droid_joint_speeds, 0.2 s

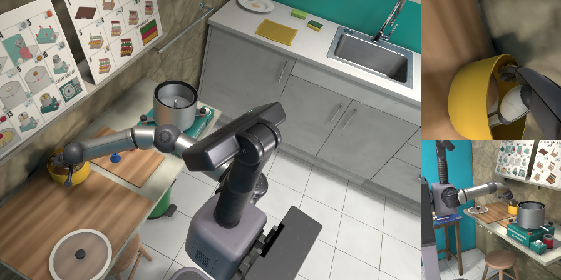R joints 101 -5 55 52 -92 -54 39, 637 68 36, -1 -32 -95, 94 32 -12, 81, tips 3 -6 101, 17 106 92, 3 102 94, -9 106 90. Torso joints 754. Base. Camera -54 388 1020, 31 -60 -74, -79 -60 16

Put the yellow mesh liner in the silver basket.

[0.00, 0.00, 0.00, 0.00, 0.00, 0.00, 0.00, 0.01, 0.011, -0.001, -0.001, 0.004, 0.009, -0.011, 0.001, 0.019, -0.014, -0.008, 0.015, -0.012, 0.000, 0.000, 0.000, 0.00]
